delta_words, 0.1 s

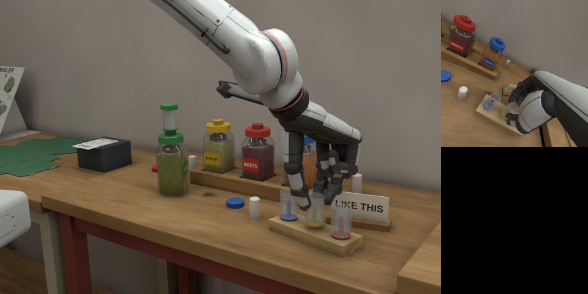R 161 310 871, 3 100 3, 77 -4 63, 27, tips 22 43 176, 34 90 178, 9 91 178, -14 57 88, -30 57 79. Base. Camera 393, -1 24 97, 100 3 0

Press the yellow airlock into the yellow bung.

R up 10 tipaway 0 close 15t500509498i499496499m499494498r500501496l500501497 B500500500
